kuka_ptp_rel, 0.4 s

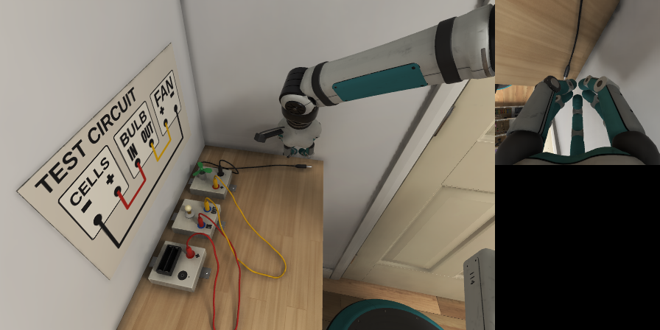R joints 12 23 100 -30 52 108, 597 -219 962, 5 -42 -91, -24 -89 39, 16, tips 0 -16 147, 15 -5 147, 10 13 147, -9 13 147, -15 -5 147. Torso joints 602. Camera 464 326 1452, 33 -61 -72, -88 -47 -1

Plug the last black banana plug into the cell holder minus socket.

PTP_REL {A1 -0.72, A2 8.29, A3 -5.86, A4 -4.58, A5 12.47, A6 19.44}
GRIP(15.8)
